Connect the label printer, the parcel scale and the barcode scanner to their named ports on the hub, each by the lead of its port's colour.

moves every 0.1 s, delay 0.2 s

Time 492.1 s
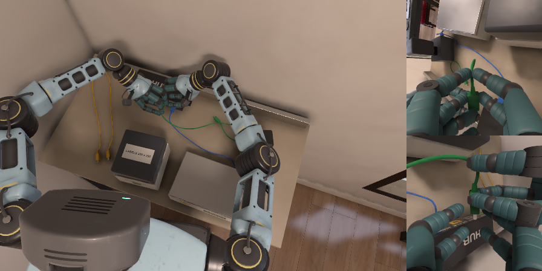C568 R473732380426567499435430530029t519476631i519521631m481519631r481481631e540696308 L467729367561572465424565502000t518504631i519489631m481486629r481512630e384675330

hold
Rr500499500
Ri500502500
R503496500
R509492502i500500501
R516487505i500499501 L492499503500501503500
R522483506i500498501 L478497509503502507500
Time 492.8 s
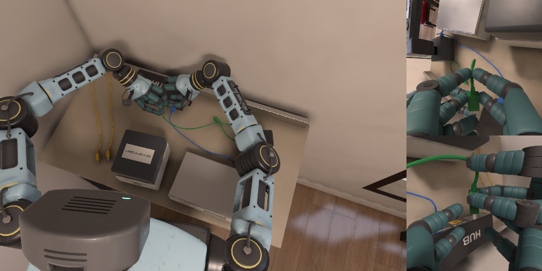C568 R473732380426567499435430530034t519478631i519528631m481521631r481478631e540695308 L467730367561572465424565502000t518504631i519489631m481486629r481512630e384675330

R527478506i500497500 L466502514507504512500t500466473i500547458m500543466r500456463
R531473505i500495500 L459514516511506519500t500470479i500543467m500538474r500461471e501486501
R528476503e510485503 L457528515514508524500t500474483i500538474m500533480r500466478
R519484501 L457535515516509527500t500471479i500542468m500537475r500462472
L456538514517509528500t500468476i500545463m500541470r500459467
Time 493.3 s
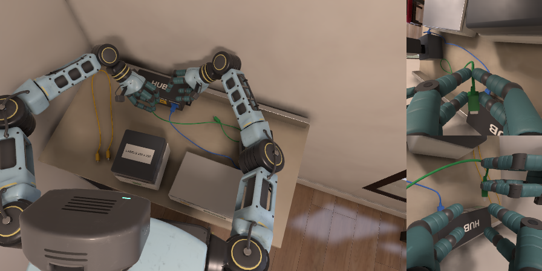C568 R483724383426567499435430529030t519478631i519524631m481521631r481478631e544691309 L456732372548582469416553510000t518505631i519489631m481486629r481512630e383671330

L456540514518509528500t500466473i500548457m500544465r500456462
L459541514517508526500t500465471i500549454m500545462r500455459
L465541513514507523500
L476541512510506517500
L487542511506504510500e522516506
